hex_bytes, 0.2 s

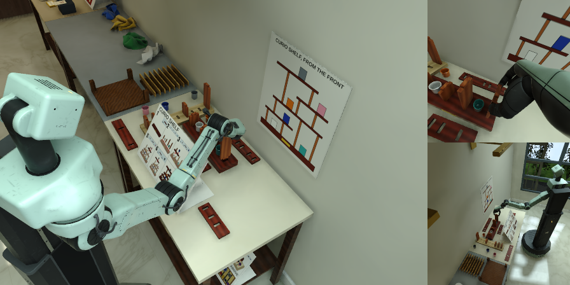R 102 1128 1136, -18 94 29, 84 0 54, 32, tips 20 21 148, 20 90 150, 8 54 76, -14 51 68. Base. Camera 2111, 3 72 70, 100 -4 0

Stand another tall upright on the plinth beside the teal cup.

7FA7F5816800800800DA5800800800800800800800800800800800800800800800
